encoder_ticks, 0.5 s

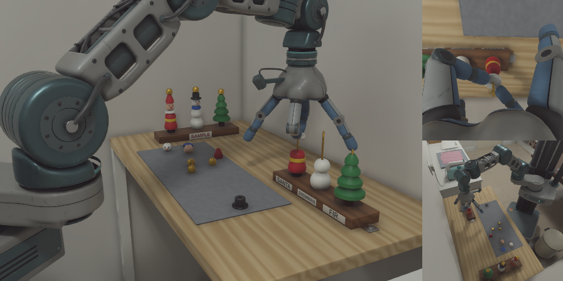R joints 74 -49 44 61 0 75 -30, 554 -369 99, 0 0 -100, 100 10 0, 20, tips 0 -19 127, 107 0 151, 0 20 127, -107 0 151. Torso joints 507. Camera -289 -586 370, 85 43 -30, 44 -90 -2
2889,1492,2554,2740,2046,2899,1701,20,0,-19,127,107,0,151,0,20,127,-107,0,151,507

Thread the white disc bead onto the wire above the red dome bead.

2897,1482,2573,2763,2046,2856,1703,21,0,-20,127,107,0,151,0,21,127,-108,0,150,507
